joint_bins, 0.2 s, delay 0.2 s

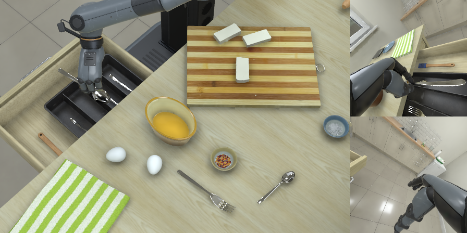R joints 61 99 -45 113 -99 71 -132, 530 -290 327, 0 1 -100, 98 -21 0, 96, tips 17 -13 122, 29 106 123, 6 107 125, -18 107 121. L joints 102 68 -107 102 -113 72 -80, 583 232 191, 1 4 -100, -76 -65 -3, 0, tips 17 -38 123, 24 -56 125, 6 -45 65, -13 -42 58. Torso joints 626. Camera 1085 1025 1576, -37 -34 -86, -67 74 0

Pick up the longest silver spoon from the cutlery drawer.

128 128 128 128 128 128 128 255 128 128 128 128 128 128 128 128 128 128 128 128 125 143 126 125 127 116 110 1 128 128 128 128 128 128 128 128 128 128 128 128 128
